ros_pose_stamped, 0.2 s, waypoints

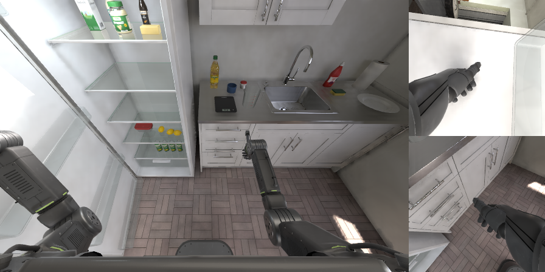R 587 -200 102, 35 60 -72, 26 -80 -54, 0, tips 54 80 67, 20 68 88, 4 71 93, -11 66 89, -27 57 76. L 309 685 593, 28 67 69, 69 -64 33, 0, tips 54 -80 67, 19 -68 88, 4 -71 94, -11 -66 89, -27 -58 76. Base. Head 0 49. Camera 131 1 757, 66 0 -75, 0 -100 0
right_pose: {position: {x: 0.5871, y: -0.2002, z: 0.1019}, orientation: {x: -0.924, y: -0.071, z: -0.212, w: 0.310}}
right_gripper: {position: 0.0000}
right_thumb: {thumb_x: 0.0544, thumb_y: 0.0805, thumb_z: 0.0669}
right_index: {index_x: 0.0196, index_y: 0.0676, index_z: 0.0878}
right_middle: {middle_x: 0.0040, middle_y: 0.0709, middle_z: 0.0933}
right_ring: {ring_x: -0.0114, ring_y: 0.0660, ring_z: 0.0888}
right_little: {little_x: -0.0266, little_y: 0.0574, little_z: 0.0763}
left_pose: {position: {x: 0.3089, y: 0.6852, z: 0.5930}, orientation: {x: -0.268, y: -0.289, z: -0.865, w: 0.310}}
left_gripper: {position: 0.0000}
left_thumb: {thumb_x: 0.0542, thumb_y: -0.0802, thumb_z: 0.0673}
left_index: {index_x: 0.0192, index_y: -0.0676, index_z: 0.0878}
left_middle: {middle_x: 0.0044, middle_y: -0.0707, middle_z: 0.0936}
left_ring: {ring_x: -0.0111, ring_y: -0.0660, ring_z: 0.0887}
left_little: {little_x: -0.0271, little_y: -0.0581, little_z: 0.0763}
base: {forward: 0.0000, left: 0.0000, turn_left: 0.000}
head: {pan: 0.000, tilt: 0.849}

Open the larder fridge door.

right_pose: {position: {x: 0.5872, y: -0.1999, z: 0.1019}, orientation: {x: -0.924, y: -0.071, z: -0.212, w: 0.310}}
right_thumb: {thumb_x: 0.0536, thumb_y: 0.0811, thumb_z: 0.0664}
right_index: {index_x: 0.0196, index_y: 0.0675, index_z: 0.0878}
right_ring: {ring_x: -0.0114, ring_y: 0.0659, ring_z: 0.0888}
right_little: {little_x: -0.0271, little_y: 0.0578, little_z: 0.0762}
left_pose: {position: {x: 0.3116, y: 0.7543, z: 0.5924}, orientation: {x: -0.232, y: -0.296, z: -0.897, w: 0.232}}
left_thumb: {thumb_x: 0.0547, thumb_y: -0.0801, thumb_z: 0.0675}
left_index: {index_x: 0.0192, index_y: -0.0677, index_z: 0.0878}
left_middle: {middle_x: 0.0041, middle_y: -0.0716, middle_z: 0.0938}
left_ring: {ring_x: -0.0115, ring_y: -0.0653, ring_z: 0.0887}
left_little: {little_x: -0.0272, little_y: -0.0589, little_z: 0.0766}
base: {forward: 0.0001, left: -0.0001, turn_left: 0.000}
